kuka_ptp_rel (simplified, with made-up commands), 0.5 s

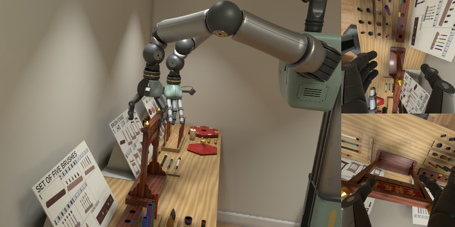R joints 113 4 -126 86 -57 25 60, 562 -18 352, -1 0 -100, -36 93 1, 93, tips 0 -58 145, 23 102 129, 0 53 147, -23 102 129. L joints 111 27 -118 83 -73 19 -34, 617 203 398, 3 0 -100, 100 3 3, 94, tips 0 59 145, 23 -52 146, 0 -53 147, -23 -52 147. Torso joints 928. Base. Camera 365 1404 743, 13 -96 -25, -98 -16 9

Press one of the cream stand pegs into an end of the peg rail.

R: PTP_REL {A1 -2.11, A2 2.73, A3 -2.47, A4 2.47, A5 2.30, A6 -3.83, A7 -1.95}
R: GRIP(60.4)
R: SET_thumb({thumb_x 0.0, thumb_y 10.9, thumb_z -1.7})
R: SET_middle({middle_x 0.0, middle_y -17.2, middle_z -15.6})
L: PTP_REL {A1 -0.42, A2 -3.81, A3 0.92, A4 -0.62, A5 1.20, A6 -0.65, A7 42.40}
L: GRIP(59.2)
L: SET_thumb({thumb_x 0.0, thumb_y -12.5, thumb_z -0.6})
L: SET_index({index_x 0.0, index_y 17.4, index_z -0.3})
L: SET_middle({middle_x 0.0, middle_y 17.5, middle_z -0.3})
L: SET_ring({ring_x 0.0, ring_y 17.7, ring_z 0.0})
SET_torso({t1 -1.0})
